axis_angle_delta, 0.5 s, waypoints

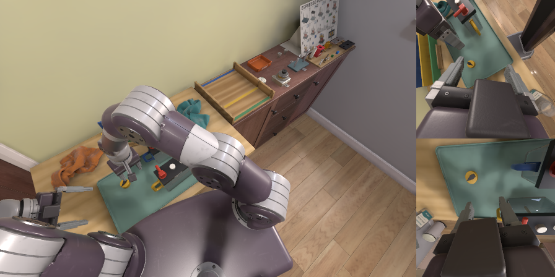R 368 169 1067, 3 12 -99, 42 -90 -10, 59. L 269 310 1131, 4 -66 -75, -86 36 -36, 94. Base. Camera 6 -21 1754, 49 -19 -85, -36 -93 0

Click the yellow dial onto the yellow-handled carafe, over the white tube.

right position: 0.9 3.4 -4.1; rotation: -0.79 0.13 -0.60 5.5
left position: -1.0 1.5 -0.2; rotation: -0.01 0.50 0.87 22.1
base: 0.0 0.0 0.0
